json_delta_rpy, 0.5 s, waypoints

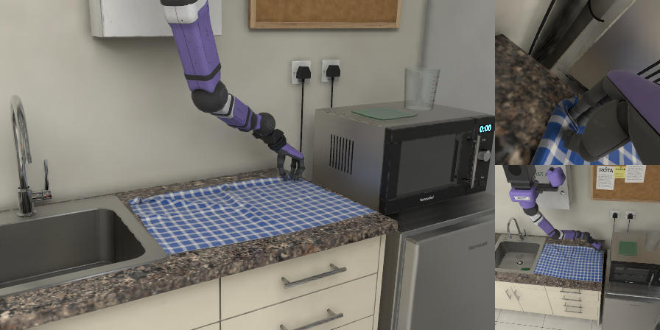R 500 230 917, 1 0 -100, 100 -3 1, 15, tips 15 32 122, 21 62 123, 4 61 123, -13 61 119, -28 63 108. Base. Camera -479 -1159 1451, 48 83 -28, 87 -50 1

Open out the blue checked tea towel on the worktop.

{"arm": {"position": {"x": -3.4, "y": 0.6, "z": 1.2}, "rotation": {"roll": 0.0, "pitch": -0.1, "yaw": 0.0}, "grip": 0.00, "thumb": {"thumb_x": -0.4, "thumb_y": 7.2, "thumb_z": 0.0}, "index": {"index_x": 0.0, "index_y": -6.1, "index_z": -1.4}, "middle": {"middle_x": 0.0, "middle_y": -9.6, "middle_z": 0.1}, "ring": {"ring_x": 0.0, "ring_y": -9.6, "ring_z": 0.0}, "little": {"little_x": -0.1, "little_y": -7.6, "little_z": 0.0}}, "base": {"forward": -0.1, "left": -0.1, "turn_left": 0.0}}
